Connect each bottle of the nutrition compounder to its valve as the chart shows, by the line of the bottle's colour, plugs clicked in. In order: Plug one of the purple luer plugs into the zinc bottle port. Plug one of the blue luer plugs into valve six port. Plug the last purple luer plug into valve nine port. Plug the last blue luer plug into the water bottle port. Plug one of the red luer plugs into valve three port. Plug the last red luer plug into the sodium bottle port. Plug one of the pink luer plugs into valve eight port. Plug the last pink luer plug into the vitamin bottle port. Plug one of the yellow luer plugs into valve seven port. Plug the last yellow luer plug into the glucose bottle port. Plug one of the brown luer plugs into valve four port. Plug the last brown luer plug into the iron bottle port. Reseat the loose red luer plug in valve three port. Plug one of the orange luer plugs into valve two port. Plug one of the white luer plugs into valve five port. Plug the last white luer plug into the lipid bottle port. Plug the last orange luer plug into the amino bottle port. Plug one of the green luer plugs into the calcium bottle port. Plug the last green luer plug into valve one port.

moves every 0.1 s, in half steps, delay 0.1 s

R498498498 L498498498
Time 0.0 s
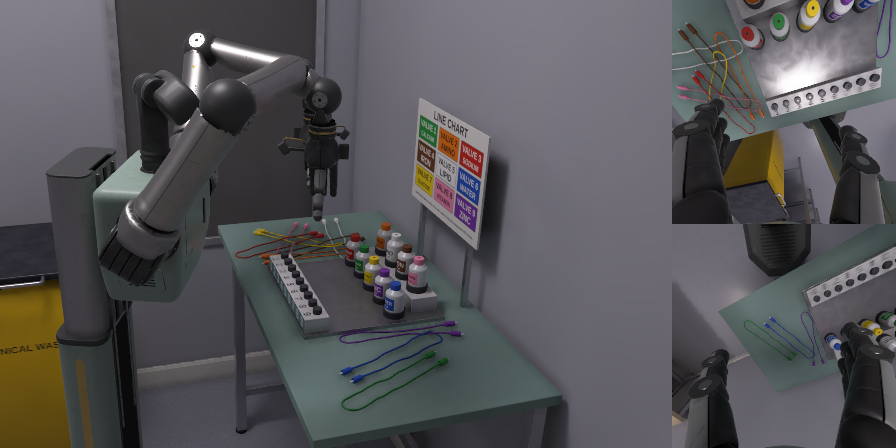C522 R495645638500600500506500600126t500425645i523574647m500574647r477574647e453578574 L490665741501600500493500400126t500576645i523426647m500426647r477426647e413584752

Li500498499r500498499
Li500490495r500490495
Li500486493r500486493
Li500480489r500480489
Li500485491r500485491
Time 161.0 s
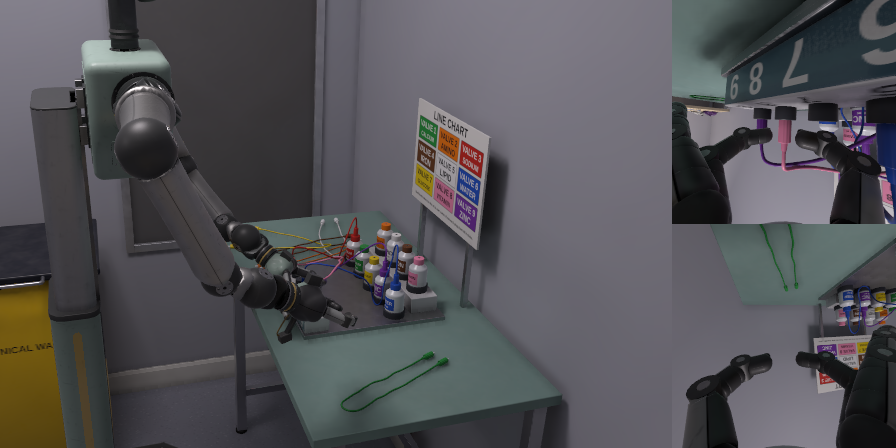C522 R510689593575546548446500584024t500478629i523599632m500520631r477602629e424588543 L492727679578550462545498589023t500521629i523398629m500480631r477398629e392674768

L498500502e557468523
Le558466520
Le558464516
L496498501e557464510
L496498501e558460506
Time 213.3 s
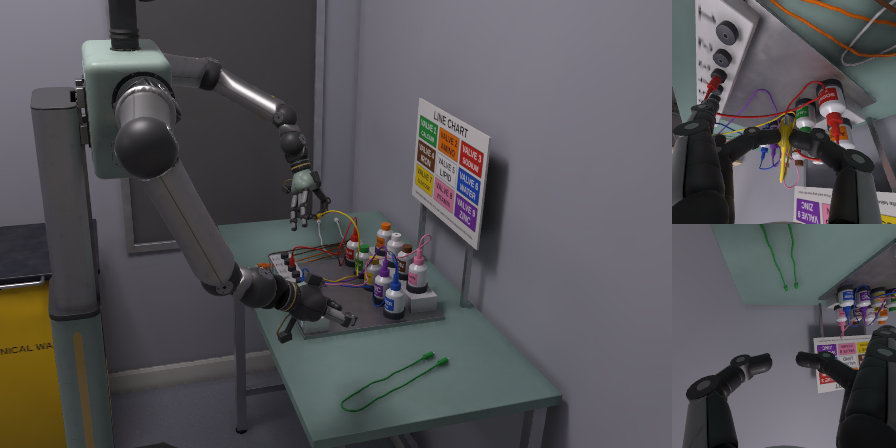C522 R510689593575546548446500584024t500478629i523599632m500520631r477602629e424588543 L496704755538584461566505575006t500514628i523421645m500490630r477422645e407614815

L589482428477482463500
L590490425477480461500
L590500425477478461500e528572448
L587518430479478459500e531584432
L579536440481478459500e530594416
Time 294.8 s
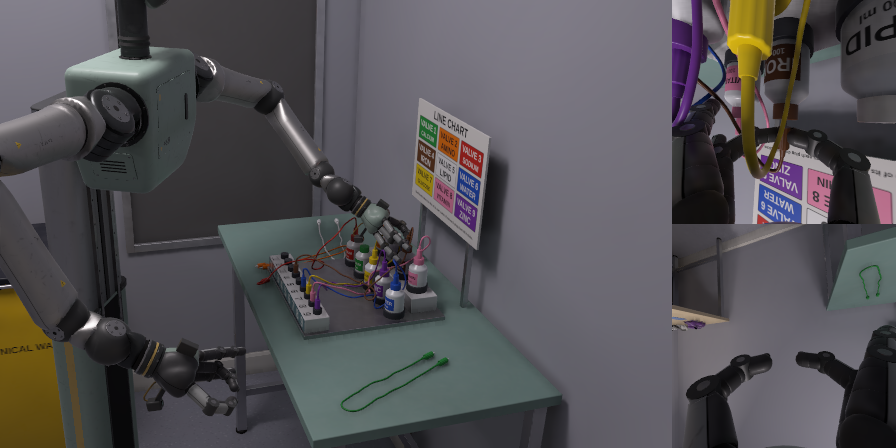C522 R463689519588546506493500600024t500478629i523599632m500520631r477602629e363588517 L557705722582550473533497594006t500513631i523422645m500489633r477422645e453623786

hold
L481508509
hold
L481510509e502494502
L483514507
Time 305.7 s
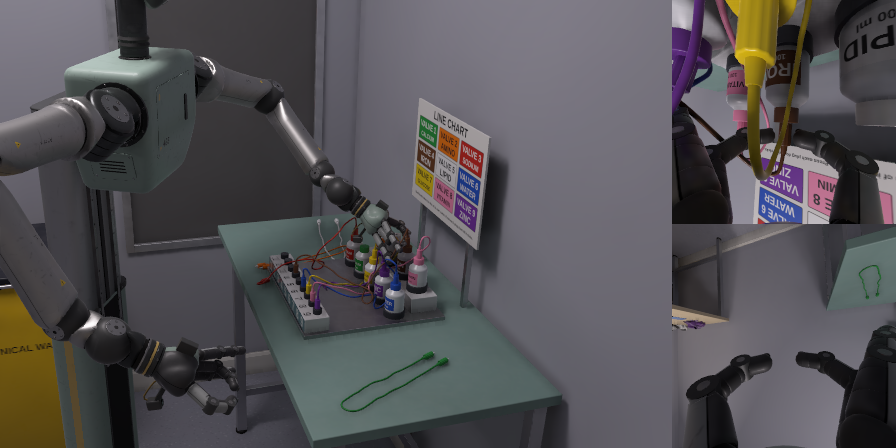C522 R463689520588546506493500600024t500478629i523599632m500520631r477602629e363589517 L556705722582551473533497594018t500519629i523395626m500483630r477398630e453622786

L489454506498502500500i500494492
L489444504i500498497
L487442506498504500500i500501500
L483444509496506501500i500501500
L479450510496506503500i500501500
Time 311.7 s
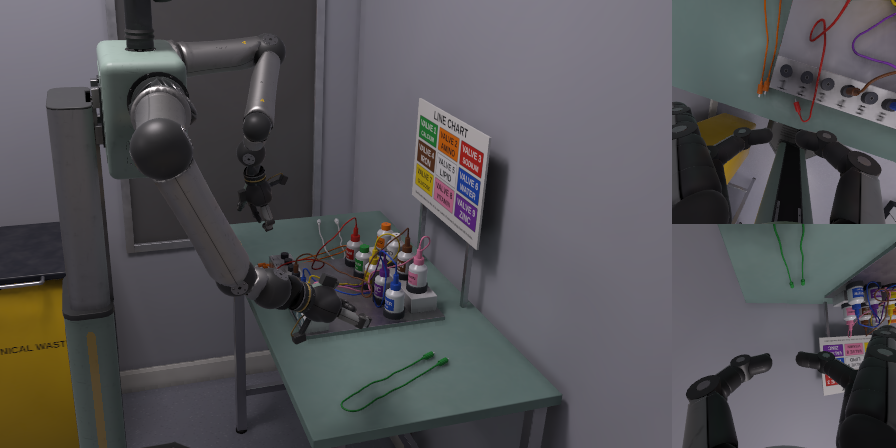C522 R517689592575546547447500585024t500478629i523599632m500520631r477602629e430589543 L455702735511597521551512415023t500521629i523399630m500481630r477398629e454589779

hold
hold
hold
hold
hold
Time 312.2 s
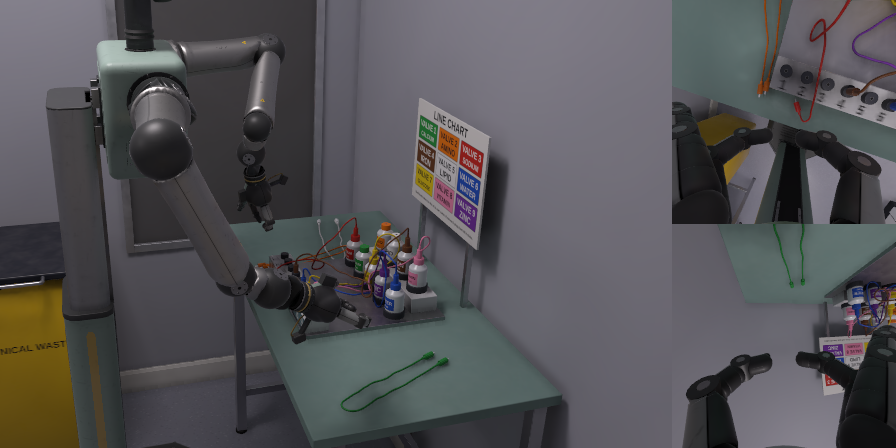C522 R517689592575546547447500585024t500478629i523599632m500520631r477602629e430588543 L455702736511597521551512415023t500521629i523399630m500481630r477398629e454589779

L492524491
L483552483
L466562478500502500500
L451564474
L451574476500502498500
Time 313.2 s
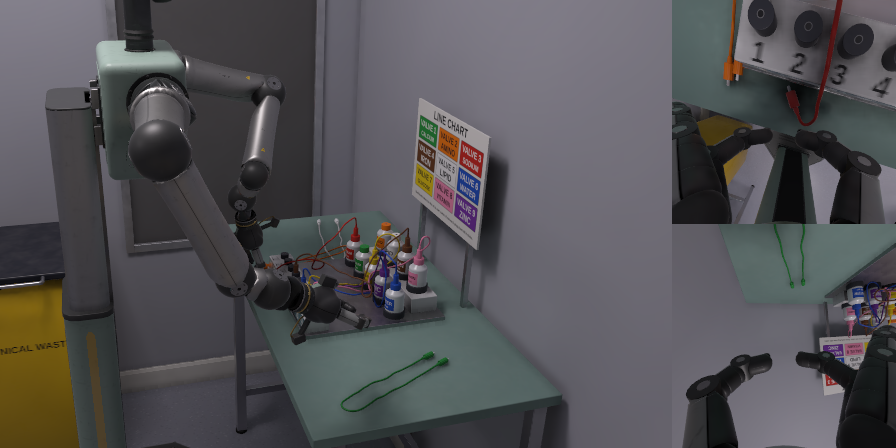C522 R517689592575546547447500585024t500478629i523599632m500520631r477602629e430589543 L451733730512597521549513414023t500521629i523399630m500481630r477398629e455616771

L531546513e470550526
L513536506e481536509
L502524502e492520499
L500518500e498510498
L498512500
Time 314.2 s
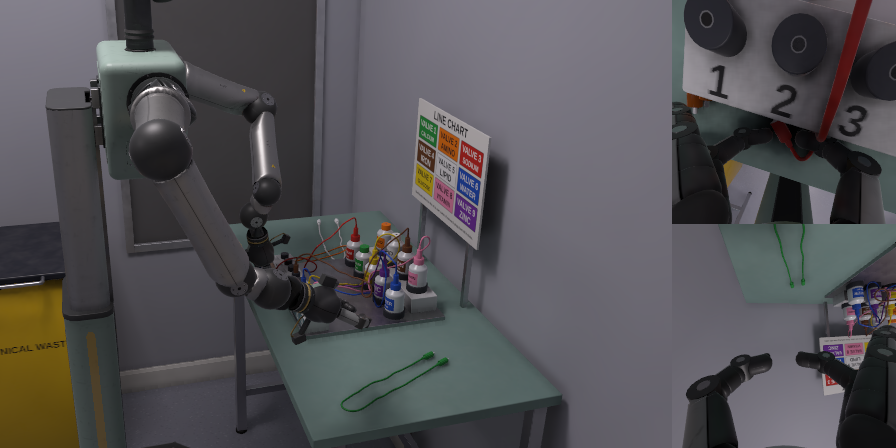C522 R517689592575546547447500585024t500478629i523599632m500520631r477602629e430589543 L458745733512597521549513414023t500521629i523399630m500481630r477398629e449629776

Lt500501501
Lt500500501i500499499
L498504502t500496500m500504500
L499506506t500495500m500505500
Lm500505500
Lm500505500
Lt500497501m500501500
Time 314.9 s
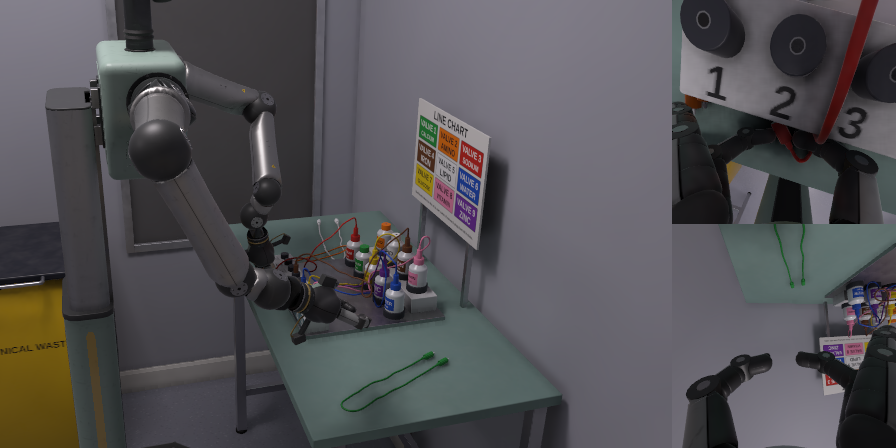C522 R517689592575546547447500585024t500478629i523599632m500520631r477602629e430589543 L458746733512597521549512413016t500518628i523399631m500484631r477398629e448629776

Lt500500501m500499500
L497502507t500497498i500499499m500508496r500501501
L495500507t500491494i500502501m500518489r500505504
L497498505t500485491i500505504m500526482r500506505
Lt500485491i500506505m500525482r500506505
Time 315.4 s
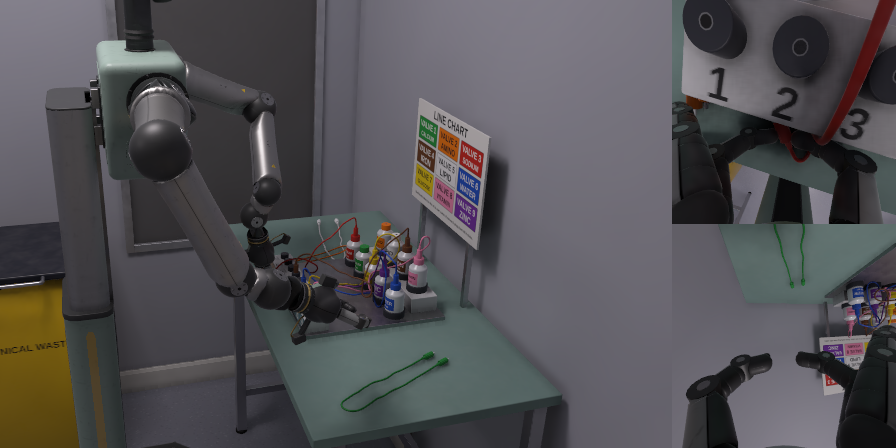C522 R517689592575546547447500585024t500478629i523599632m500520631r477602629e430589543 L458746733512597521549512414011t500516627i523401632m500487630r477399630e448629776

L500498502i500505504m500524483r500506505
Lt500486492i500504502r500507505
Lt500486492i500503502m500525482r500507505
Lt500485492i500502501r500507504
L500492502i500505503m500526481r500507504
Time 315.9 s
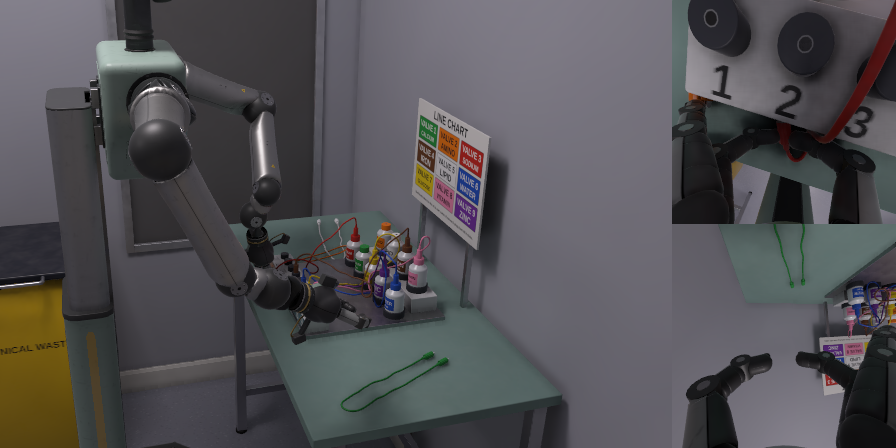C522 R517689592575546547447500585024t500478629i523599632m500520631r477602629e430589543 L457746733512597521549513414007t500514627i523410639m500489630r477410639e448629776

L502484502r500507504
L502470502t500485491i500505503r500507504
L498456502i500504502m500526480r500507503
L498462502
hold
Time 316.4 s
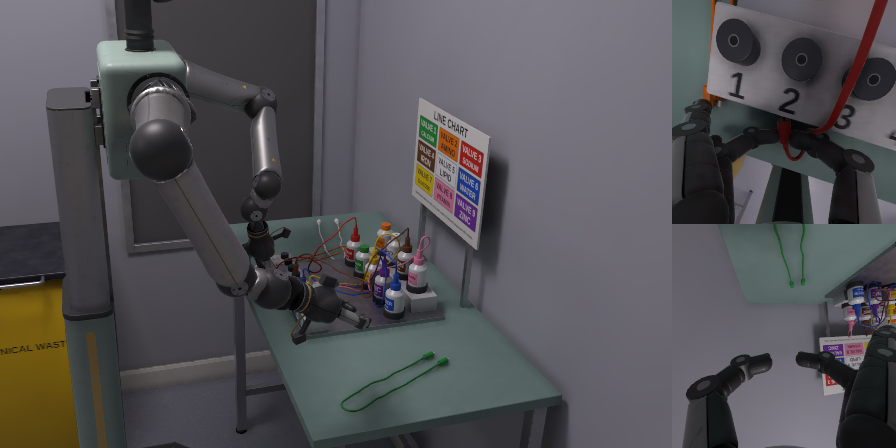C522 R517689592575546547447500585024t500478629i523599632m500520631r477602629e430589543 L458738733512597521549513414006t500513627i523416643m500489631r477420644e450624778

L498496500t500484491i500503501r500501501
hold
L498498500
L494472499492496501500t500484490i500503501m500527479
L489436494481488505500
L489422496473476511500
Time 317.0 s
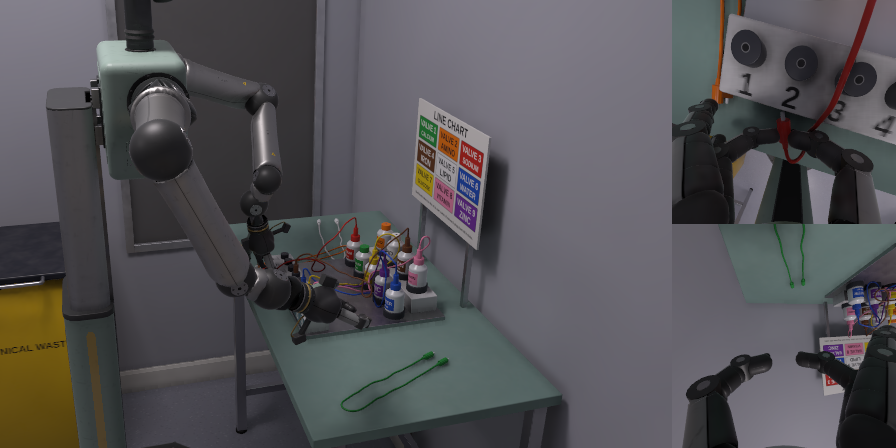C522 R517689592575546547447500585024t500478629i523599632m500520631r477602629e430589543 L457735733511597519550511414006t500513628i523421644m500489631r477422645e449623780

L495426497471464517500
L504438497469456522500
L508450499472454523500
L511458502472452523500
L511464502469452522500
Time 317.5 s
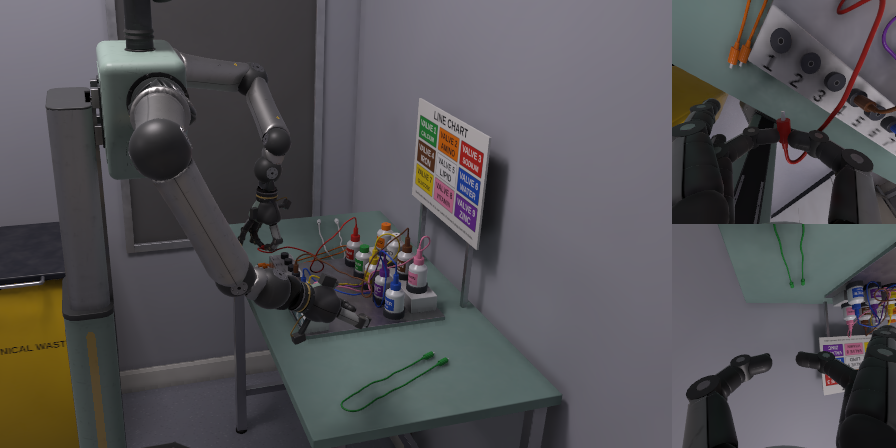C522 R517689592575546547447500585024t500478629i523599632m500520631r477602629e430589543 L457716731492599491578500437006t500513628i523422645m500489631r477422645e437612801

L509468503467452518500e442496553
L509470505466452514500
L511472504467452510500
L511478502467452508500
L511482502467452506500
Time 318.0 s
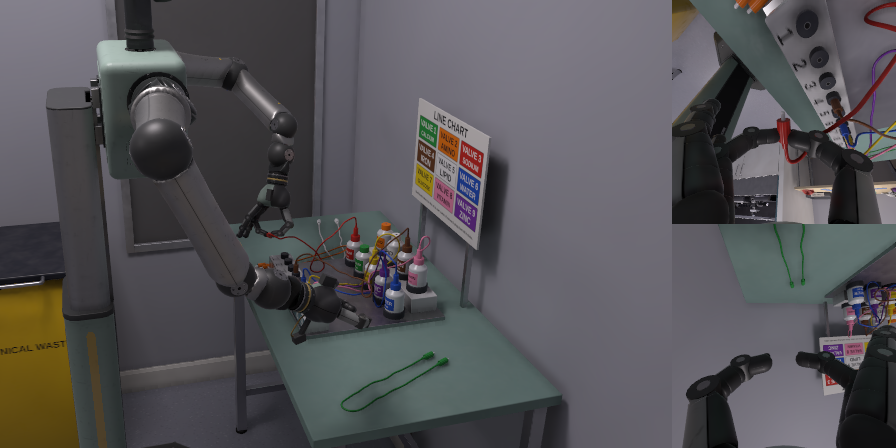C522 R517689592575546547447500585024t500478629i523599632m500520631r477602629e430588543 L461708731490591459597500475006t500513628i523422645m500489631r477422645e423612812

L513484502466452502500
L514488502467450498500
L513490502469450495500
L512494500470450491500
L514498498470448489500
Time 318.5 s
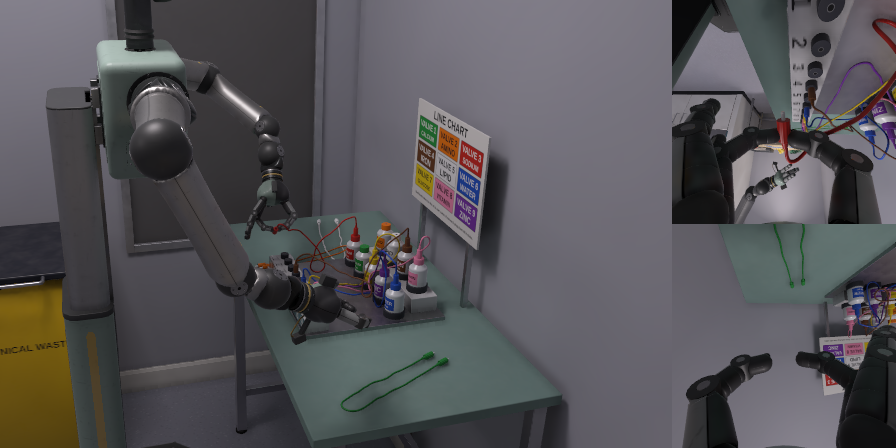C522 R517689592575546547447500585024t500478629i523599632m500520631r477602629e430589543 L465704731514574434598500522006t500513628i523422645m500489631r477422645e401618821

L514500498471446487500
L514502500473446484500e443526500
L518500499477448482500
L522502498478448479500
L530526495482452481500
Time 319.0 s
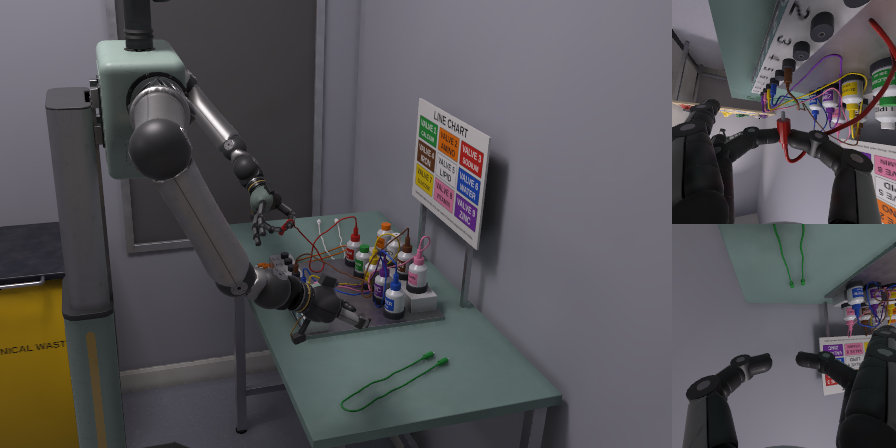C522 R517689592575546547447500585024t500478629i523599632m500520631r477602629e430589543 L472704731559550437573500568006t500513628i523422645m500489631r477422645e382628821

L539558491487458484500
L533572490492470489500
L514572489497480492500
L503550491
L497520494500496498500
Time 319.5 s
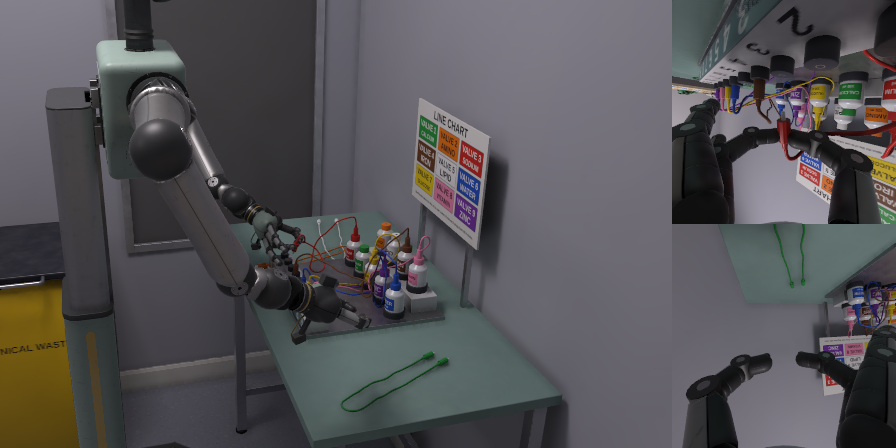C522 R517689592575547547447500585024t500478629i523599632m500520631r477602629e430589543 L480717730580538453551501586006t500513628i523422645m500489631r477422645e385645812

hold
hold
hold
hold
hold
L498500500
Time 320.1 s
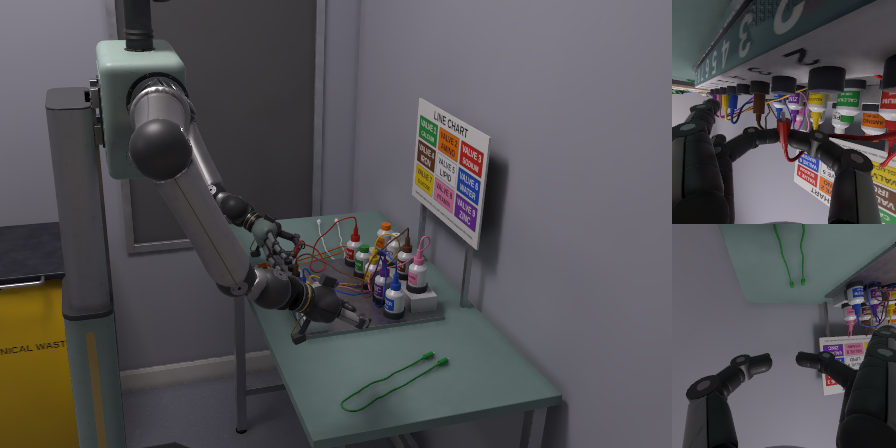C522 R517689592575546547447500585024t500478629i523599632m500520631r477602629e430589543 L480720729581537454550500587006t500513628i523422645m500489631r477422645e385647810

hold
L498500500
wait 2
L496506499509502494500
L493512495518506489500
L493516495517504491500
L496514499509502494500
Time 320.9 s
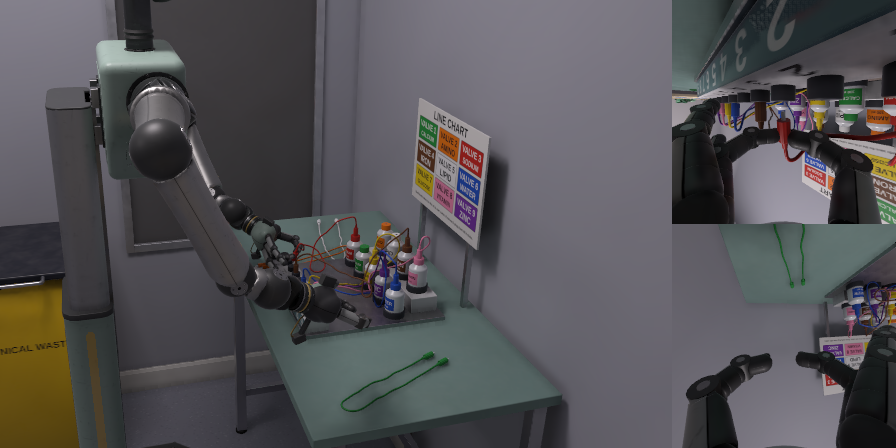C522 R517689592575546547447500585024t500478629i523599632m500520631r477602629e430589543 L479722728581537455552490585006t500513628i523422645m500489631r477422645e385648809

L496512501
L496512503
L494508503
L491506506e504498501
L489506506
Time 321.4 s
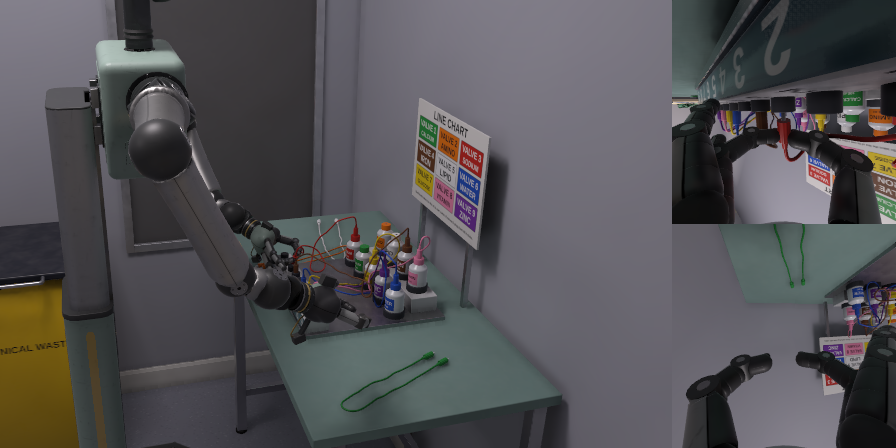C522 R517689592575546547447500585024t500478629i523599632m500520631r477602629e430589543 L479724728582536455552488585006t500513628i523422645m500489631r477422645e385650808

L489508508
L491504508
L487504508
L487504508
L489504508
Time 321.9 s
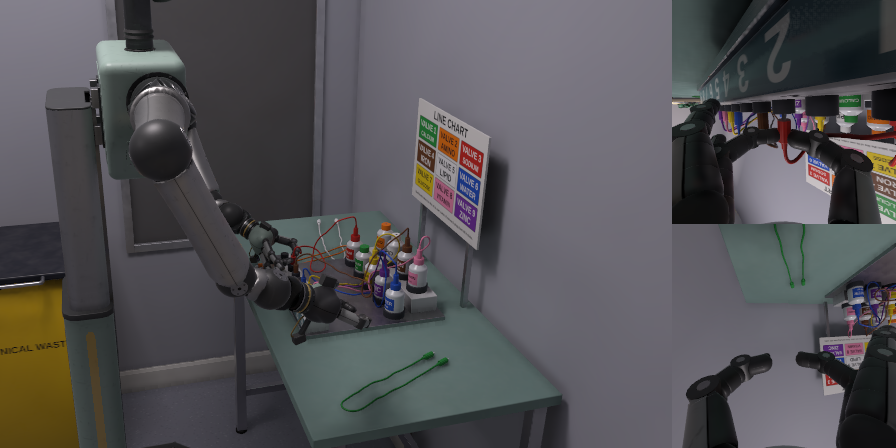C522 R517689592575546547447500585024t500478629i523599632m500520631r477602629e430589543 L477725729582536455552488585006t500513628i523422645m500489632r477422645e385649808

L491504508
hold
hold
L491496506
L493488505
L498482502
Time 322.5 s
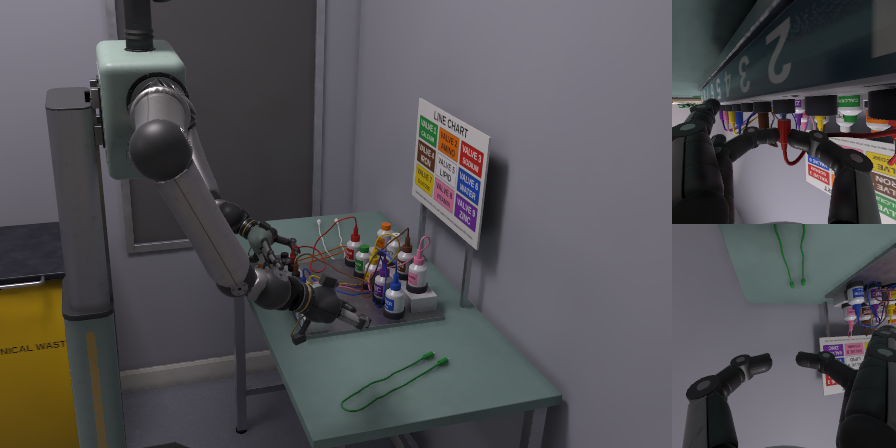C522 R517689592575546547447500585024t500478629i523599632m500520631r477602629e430589543 L477724729582537455552488585006t500513628i523422645m500489632r477422645e385649809

L502482500
L504486499
L502494500
hold
hold
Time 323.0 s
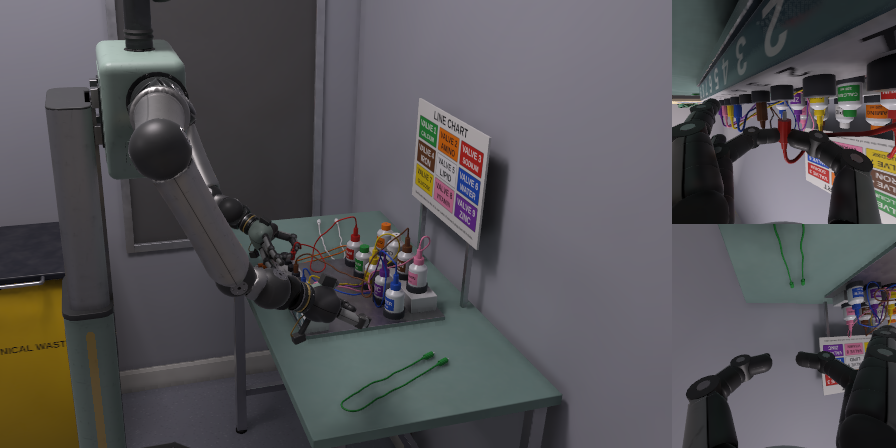C522 R517689592575546547447500585024t500478629i523599632m500520631r477602629e430589543 L477722729582537456552488585006t500513628i523422645m500489632r477422645e385648810

hold
hold
L498508500494500503500
L500516500489498506500
L500518500
L498516500
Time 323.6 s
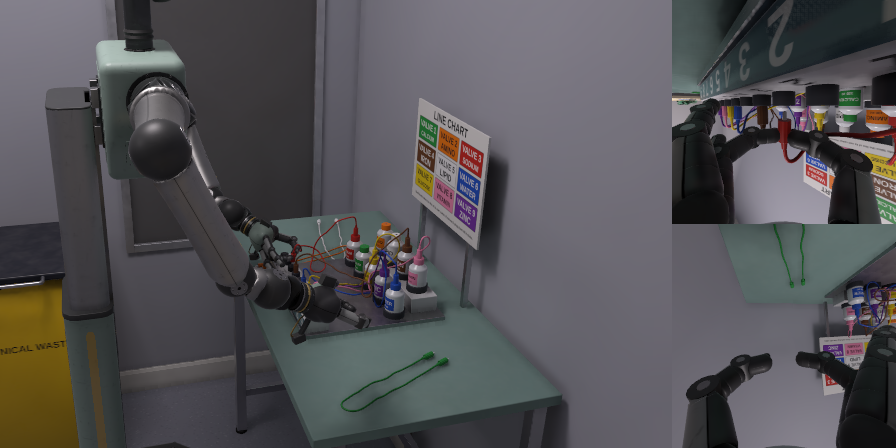C522 R517689592575546547447500585024t500478629i523599632m500520631r477602629e430589543 L478724729581537454551493586006t500513628i523422645m500489632r477422645e385649809

L496510501
L492506503
L489506506
L487506506
L487506508
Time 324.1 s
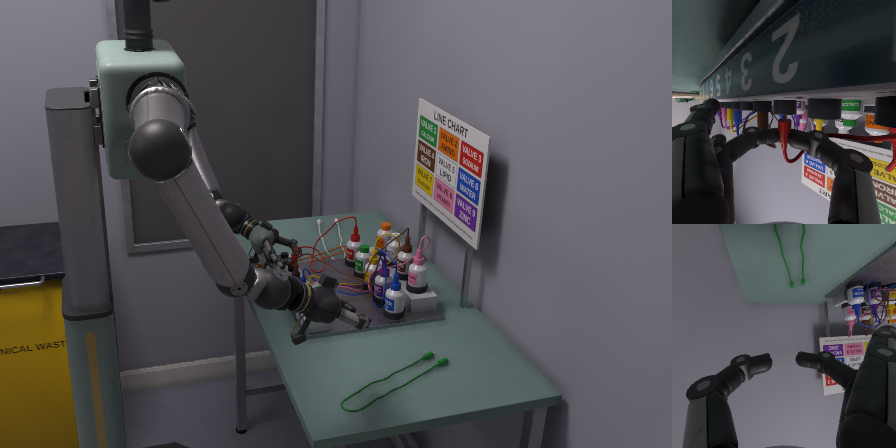C522 R517689592575546547447500585024t500478629i523599632m500520631r477602629e430589543 L478725729581536454551493586006t500513628i523422645m500489631r477422645e385650808

L487506508500500502500
L487506506
hold
hold
L489510506
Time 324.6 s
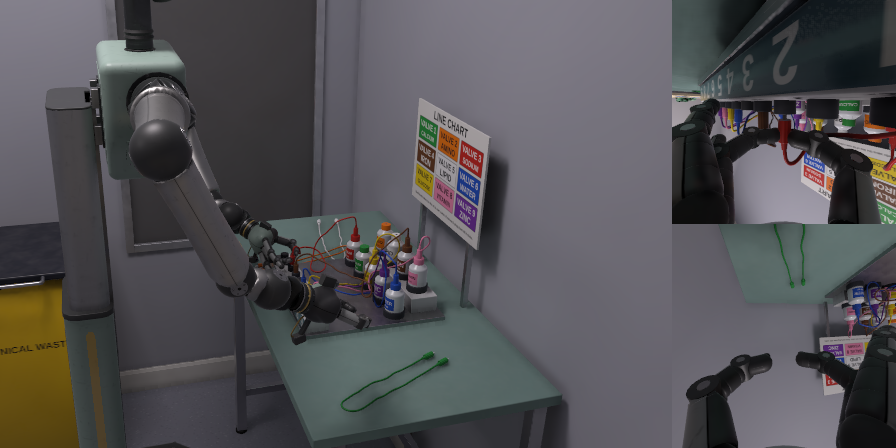C522 R517689592575546547447500585024t500478629i523599632m500520631r477602629e430589543 L477725729581536454551493586006t500513629i523422645m500489632r477422645e384649808

L489512506
L491512506
L491514506
L491516506
L491516506
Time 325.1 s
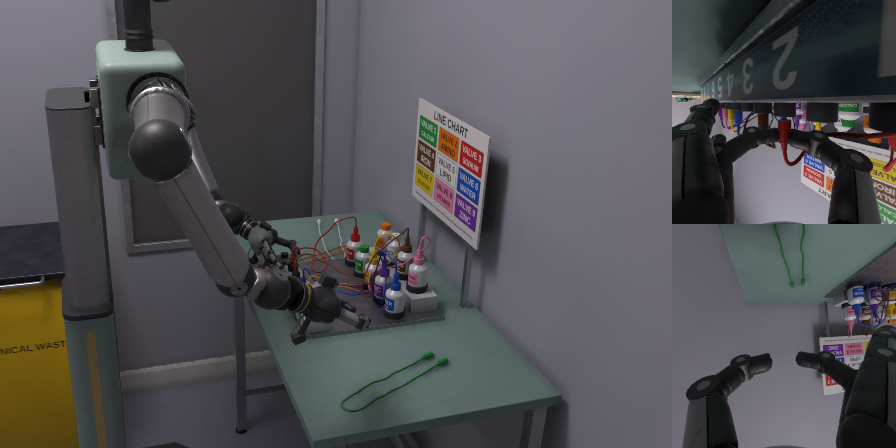C522 R517689592575546547447500585024t500478629i523599632m500520631r477602629e430589543 L477726729581536454551493586006t500513629i523422645m500489632r477422645e385650808

L491516506
L489516506
L489516506
L489518506
L491512506
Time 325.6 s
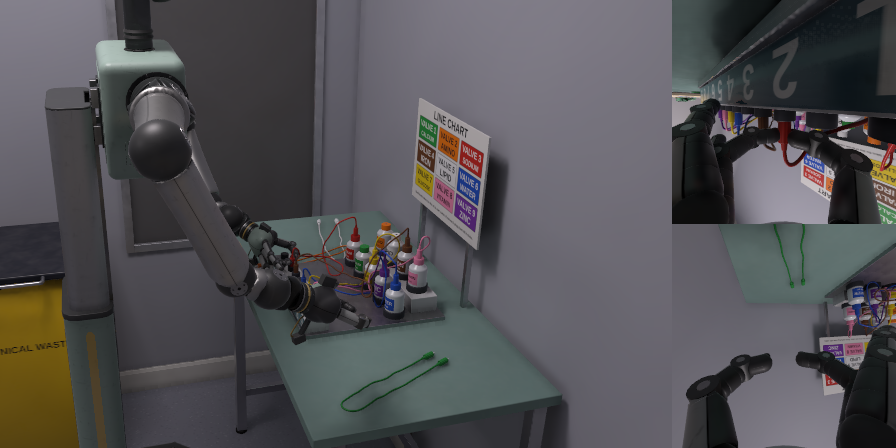C522 R517689592575546547447500585024t500478629i523599632m500520631r477602629e430589543 L477727729581536454551493586006t500513629i523422645m500489632r477422645e385650807

L492506503
L492504503
hold
hold
L496498501500500500500
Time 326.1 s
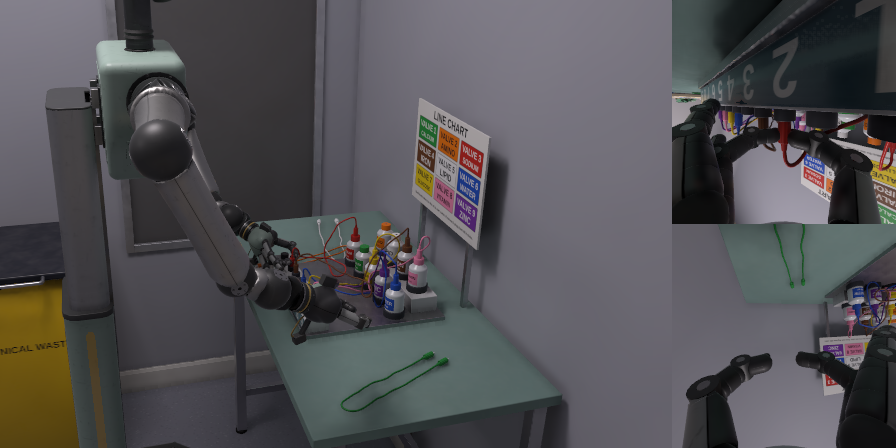C522 R517689592575546547447500585024t500478629i523599632m500520631r477602629e430589543 L477727729581537454551493586006t500513629i523422645m500489632r477422645e384650808

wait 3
Lt500483489m500528478
Lt500487491i500495498m500523483r500496498
Lt500496497i500487493m500509493r500487493
Lt500505501i500481489m500496498r500482489
Lt500507501m500493499
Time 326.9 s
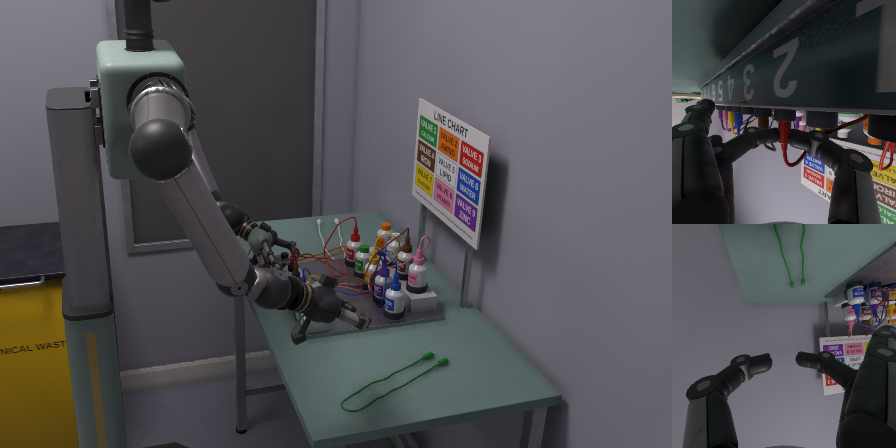C522 R517689592575546547447500585024t500478629i523599632m500520631r477602629e430589543 L477727729581536454551494586008t500514629i523411640m500489631r477412640e384650808

Lt500507501i500487491m500492499r500488491
Lt500506500i500492493r500491492
Lt500503500m500498500
Lt500501500r500496497
Lt500499500
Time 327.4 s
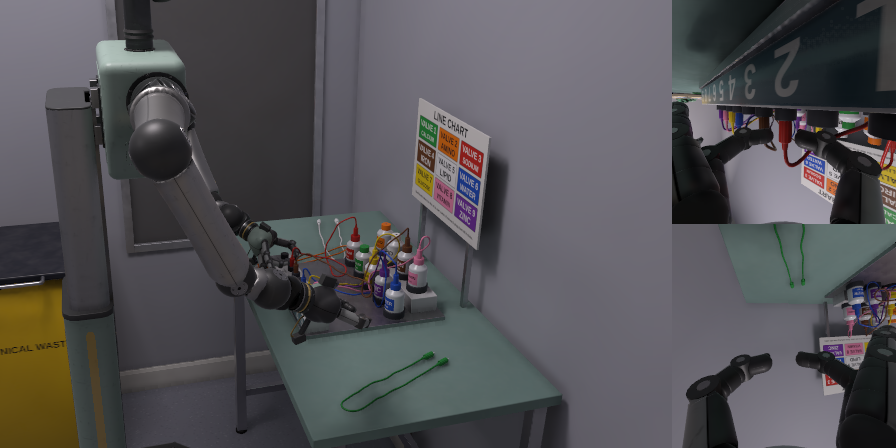C522 R517689592575546547447500585024t500478629i523599632m500520631r477602629e430589543 L477727729581537454551494586021t500521629i523399630m500481630r477399630e384650808

hold
hold
hold
L490492510
L477482520500500502500
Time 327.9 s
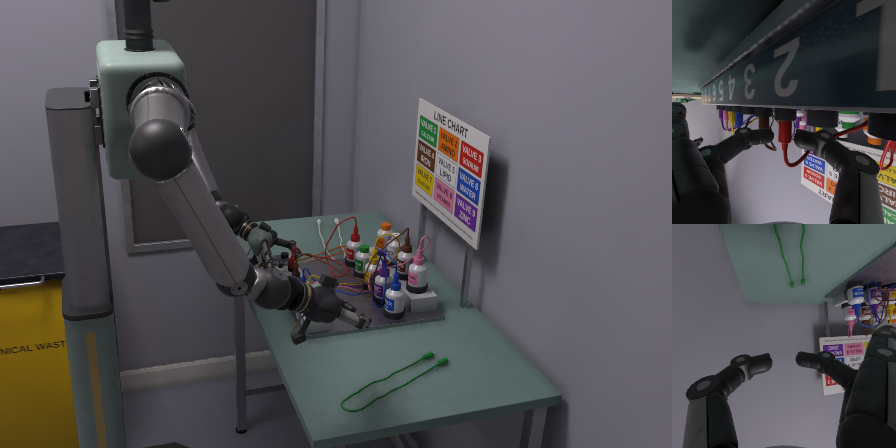C522 R517689592575546547447500585024t500478629i523599632m500520631r477602629e430589543 L476726729581537454551494586020t500519629i523398629m500482630r477397629e384650808

L472466523503504508500
L471446521506508513500
L478436516510512523500
L484432513513516530500
L488434510514518532500
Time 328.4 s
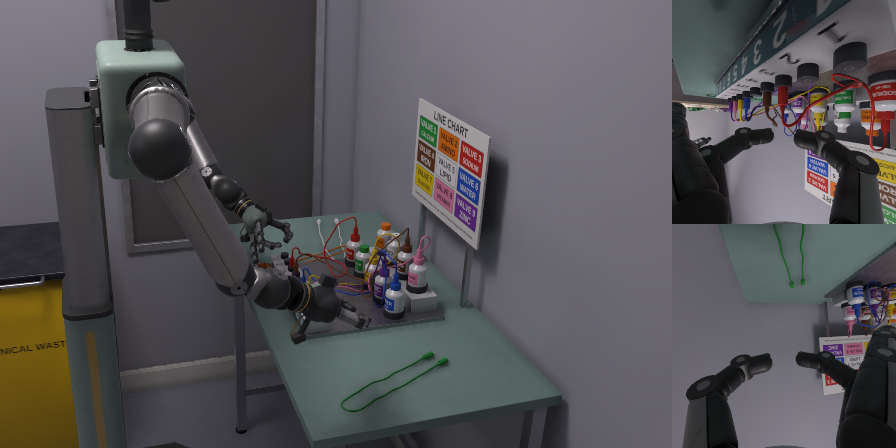C522 R517689592575546547447500585024t500478629i523599632m500520631r477602629e430589543 L470712735570553451559496581020t500519629i523398629m500482630r477397629e379632819

L489440508513514528500
L491464506509508517500
L494486503
L496498503
hold
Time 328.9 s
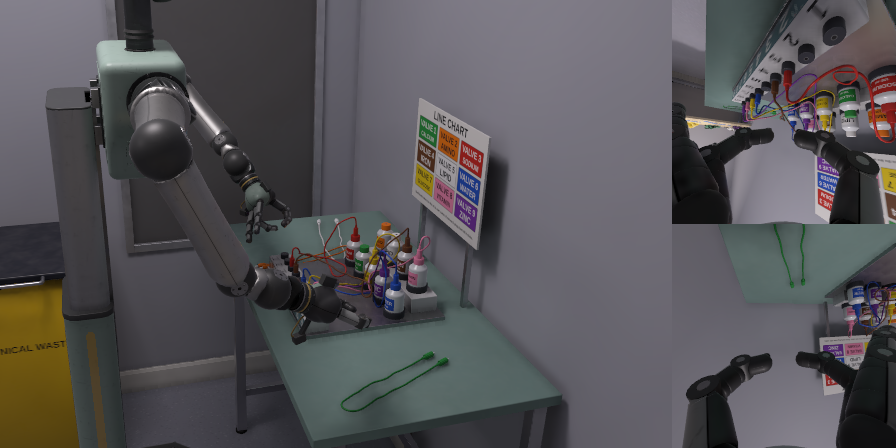C522 R517689592575546547447500585024t500478629i523599632m500520631r477602629e430589543 L468704736559565451564500577020t500519629i523398629m500482630r477397629e380623823

hold
hold
L497482517505516507500m500501500
L496470535513534514500t500498499i500501502m500504499r500501501
L511482553519546517500t500499500i500499500m500501500r500500499
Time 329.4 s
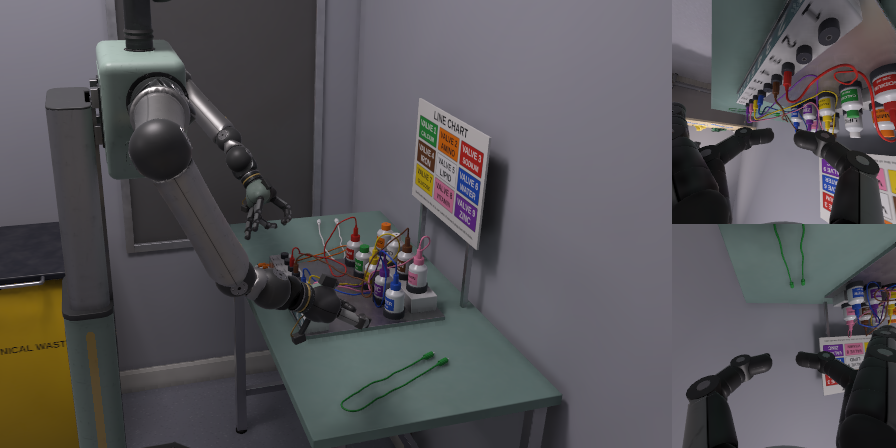C522 R517689592575546547447500585024t500478629i523599632m500520631r477602629e430589543 L468702738552568448570500571020t500519629i523398629m500482630r477397629e380622823

L527504562522554521500t500498499i500501501m500502499r500501500e579472498
L545514571526558520500t500500501i500500499m500499501r500499499
L556524577529558517500r500496496
L561532581531558515500i500498498r500496496
L565534582532560511500i500498498
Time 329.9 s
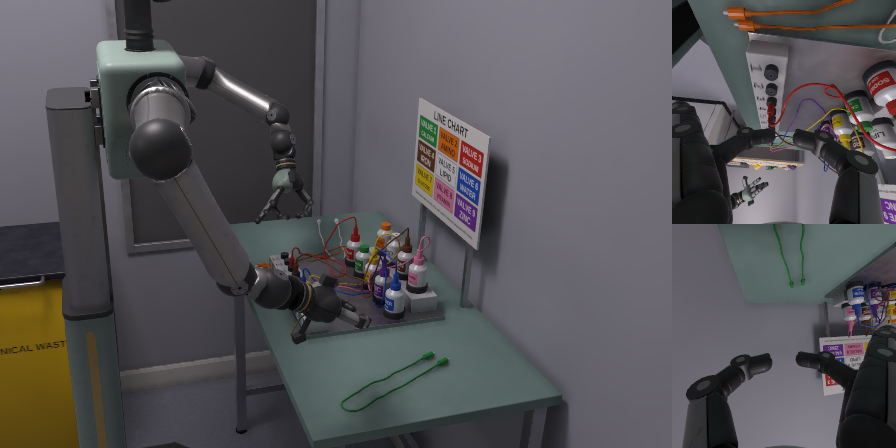C522 R517689592575547547447500585024t500478629i523599632m500520631r477602629e430589543 L479707759509587451597502523018t500519629i523401632m500483631r477400631e408614819

L567538584536560506500r500496497
L567540584535558504500
L567542582535556500500i500498498
L567546580535556494500r500499499
L559548573535556490500
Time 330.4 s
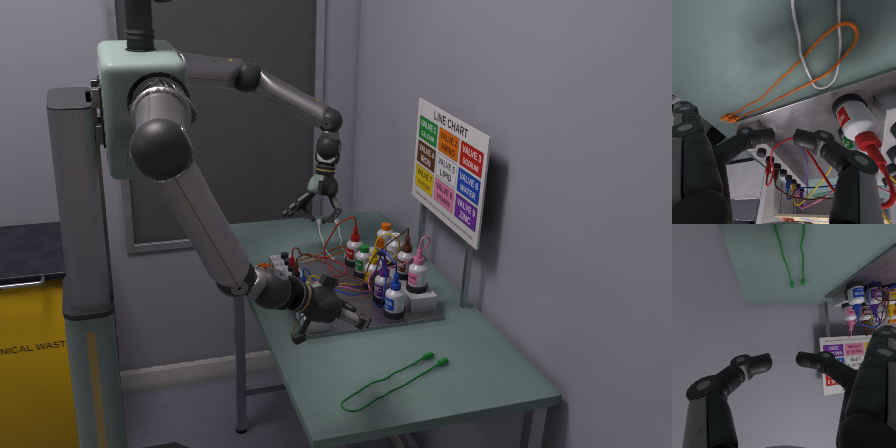C522 R517689592575546547447500585024t500478629i523599632m500520631r477602629e430588543 L495717779489597478597506475018t500519629i523403634m500483631r477397628e436611802

L554548566532554488500i500497498
L537546548525540490500
L524544530517526493500i500496497
L511528514509514494500i500496496
L503510504
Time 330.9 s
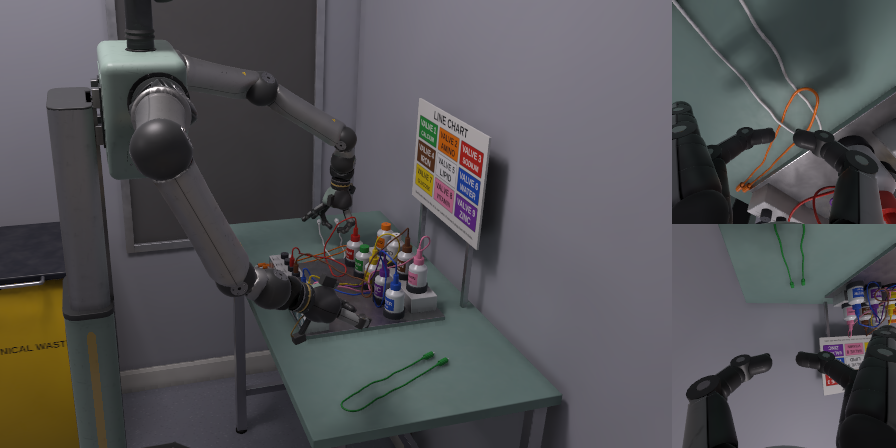C522 R517689592575546547447500585024t500478629i523599632m500520631r477602629e430588543 L507730793492600503582508443018t500519629i523400632m500483631r477397629e449616784

Li500497497
Li500498498
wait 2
L496498501
L494498501i500497498
hold
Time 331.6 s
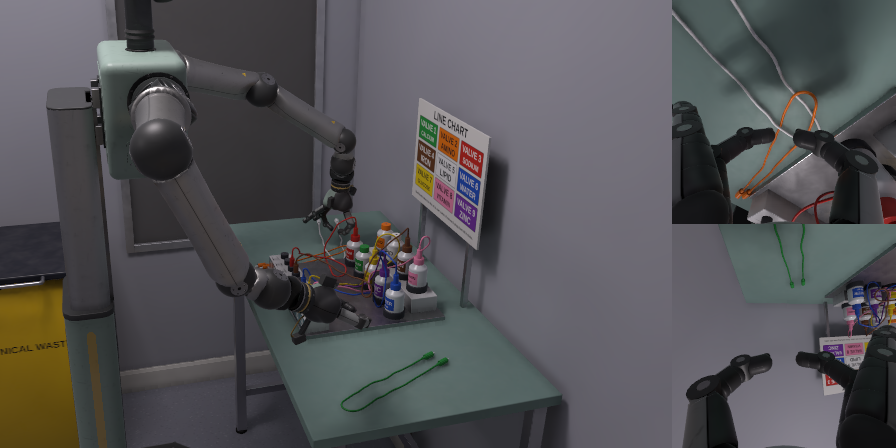C522 R517689592575546547447500585024t500478629i523599632m500520631r477602629e430588543 L507730793494600504581508442018t500519629i523402633m500483631r477397629e449617784

Li500496496
Li500497497
hold
L496510503500502500500
L497530505500504500500
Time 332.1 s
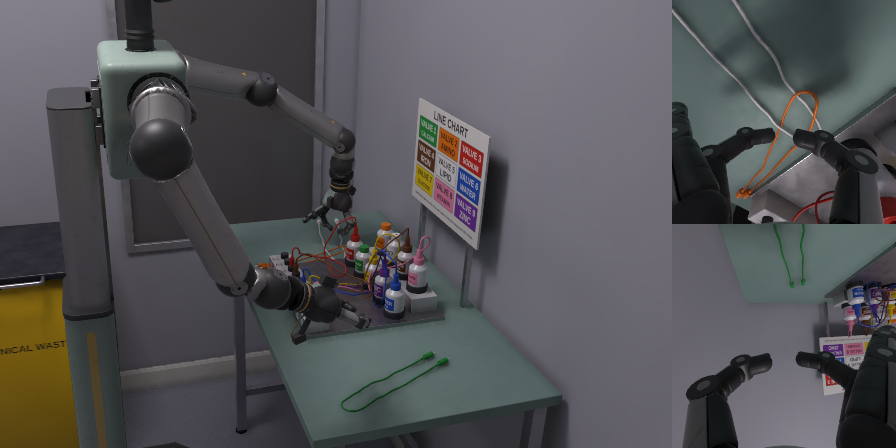C522 R517689592575546547447500585024t500478629i523599632m500520631r477602629e430588543 L507730793494600504581508442018t500519629i523398630m500483631r477397629e449617784

L495548505500504500500
L497554505500504500500
L497548505
L498534500
L496522501
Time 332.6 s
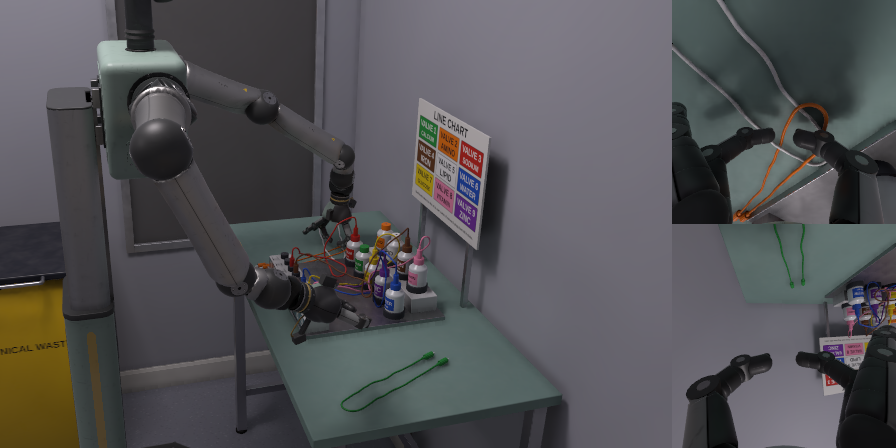C522 R517689592575547547447500585024t500478629i523599632m500520631r477602629e430588543 L507742795493600504579508439018t500519629i523398629m500483631r477397629e450629773

L496510501
hold
Lt500500499
hold
hold
